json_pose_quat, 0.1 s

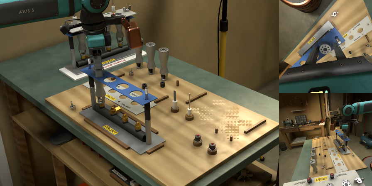R 616 45 1030, -1 0 -100, 28 96 -1, 50. Camera 218 -1101 1608, 37 79 -48, 89 -44 -5
{"arm": {"position": [0.616, 0.045, 1.030], "rotation": [0.002, -0.141, -0.990, 0.002], "gripper": 0.050}}

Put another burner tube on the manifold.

{"arm": {"position": [0.615, 0.044, 1.033], "rotation": [0.002, -0.141, -0.990, 0.001]}}
